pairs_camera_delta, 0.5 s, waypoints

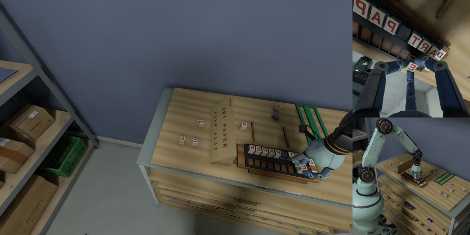R 449 174 577, 1 62 78, 98 14 -12, 18, tips 0 -14 145, 16 7 146, -17 8 146. Base. Camera 1489, 0 -62 -78

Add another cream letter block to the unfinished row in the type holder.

position x=+0 y=+6 z=+8 rotation rx=+0.0 ry=+1.0 rz=+0.5 grip=-14 thumb thumb_x=+0 thumb_y=+4 thumb_z=-2 index index_x=-11 index_y=-4 index_z=-5 middle middle_x=+12 middle_y=-3 middle_z=-5 | base forward=+0 left=+0 turn_left=+0.0
